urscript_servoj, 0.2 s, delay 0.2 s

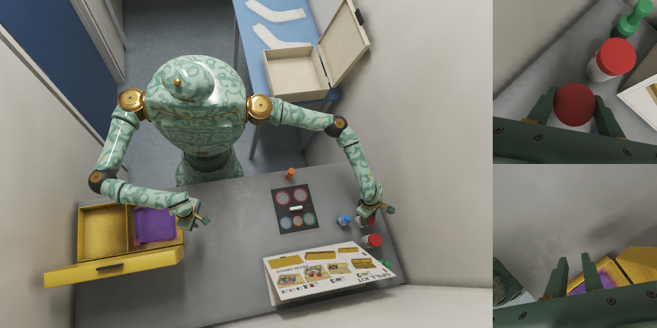R joints 98 18 -81 97 117 -104 36, 503 6 166, 11 20 -97, 96 -26 6, 22. L joints 89 85 -93 63 99 -57 39, 469 752 78, 37 32 -87, 65 -76 -1, 55. Torso joints 259. Base. Camera 704 123 1304, -37 6 -93, 0 100 7
servoj([1.7131, 0.3086, -1.4100, 1.6884, 2.0362, -1.8147, 0.6216]) # right
rq_move(204) # right
servoj([1.5479, 1.4840, -1.6148, 1.1028, 1.7260, -0.9930, 0.6799]) # left
rq_move(127) # left
set_torso([0.259])
set_base([0.000, 0.000, 0.0000])

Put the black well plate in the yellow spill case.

servoj([1.7138, 0.3093, -1.4098, 1.6896, 2.0367, -1.8148, 0.6222]) # right
servoj([1.5613, 1.4907, -1.6008, 1.1121, 1.7230, -1.0228, 0.6890]) # left
rq_move(151) # left
set_base([0.000, 0.000, -0.0001])
